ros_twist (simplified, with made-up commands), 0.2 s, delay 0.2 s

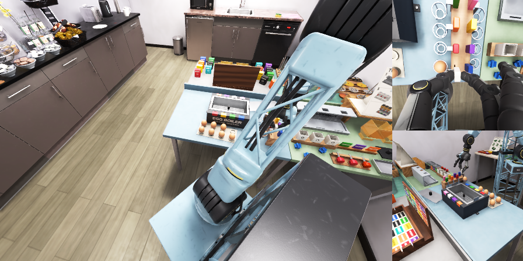R 122 -596 932, -3 -20 -98, -81 -57 14, 10, tips 0 -18 176, 30 98 175, 0 15 178, -30 94 176. Camera -2 153 1584, 48 -41 -77, -65 -76 0

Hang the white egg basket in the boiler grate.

twist: {linear: {x: 0.060, y: -0.014, z: 0.083}, angular: {x: 0.00, y: 0.00, z: 0.20}}
gripper: {position: 0.000}
thumb: {thumb_x: 0.000, thumb_y: 0.000, thumb_z: 0.000}
index: {index_x: 0.000, index_y: 0.000, index_z: 0.000}
middle: {middle_x: 0.000, middle_y: 0.000, middle_z: 0.000}
ring: {ring_x: 0.000, ring_y: 0.000, ring_z: 0.000}
